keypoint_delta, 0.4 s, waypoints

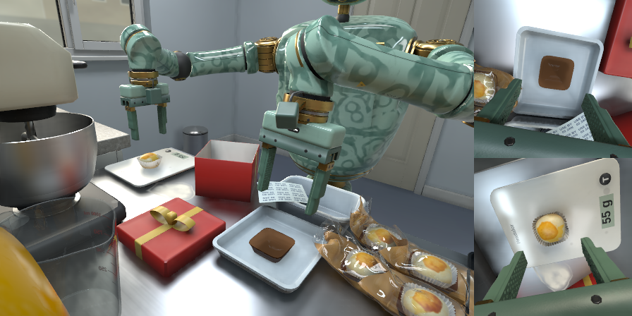R -220 213 699, 2 100 -2, 64 1 77, 71. L 85 211 386, -12 99 -5, -74 -5 67, 79. Camera 327, 1 37 93, 100 -3 0

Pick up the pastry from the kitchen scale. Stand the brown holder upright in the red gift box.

R500506497496500506496500507 L479527496522507503530497513
